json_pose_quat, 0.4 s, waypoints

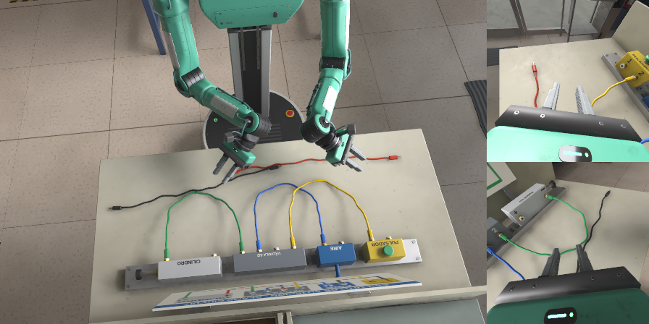R 564 -146 105, 54 -62 -57, -76 -65 -1, 33. L 565 313 111, 37 73 -58, 90 -45 1, 33. Base. Camera 1094 -61 1326, -42 -1 -91, 8 100 -4
{"right": {"position": [0.564, -0.146, 0.105], "rotation": [0.191, 0.804, -0.373, 0.422], "gripper": 0.033}, "left": {"position": [0.565, 0.313, 0.111], "rotation": [0.240, -0.754, -0.469, -0.393], "gripper": 0.033}, "base": [0.000, 0.000, 0.000]}

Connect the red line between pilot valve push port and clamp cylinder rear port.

{"right": {"position": [0.504, -0.085, 0.059], "rotation": [0.234, 0.761, -0.453, 0.400]}, "left": {"position": [0.504, 0.446, 0.057], "rotation": [0.288, -0.689, -0.559, -0.361]}}
